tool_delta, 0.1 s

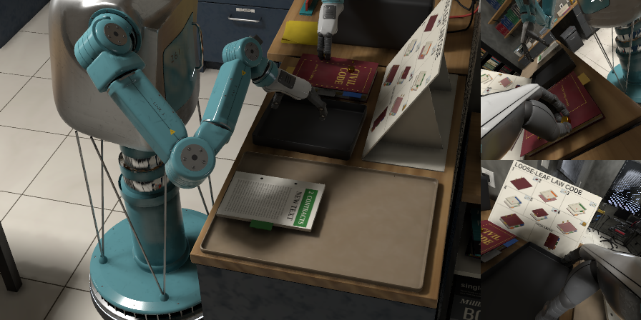R 82 1040 1469, 11 94 31, 94 0 -33, 96, tips 15 -12 123, 21 106 124, 4 106 125. L 175 1096 1807, -1 100 2, 14 -2 99, 10, tips 15 -35 124, 24 -60 125, 6 -60 125. Base. Camera 1143, -3 63 78, 100 5 0

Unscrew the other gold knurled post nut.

R500500500500500500500 L500500500501500468490t501494498i499503499m500502499 B500500500
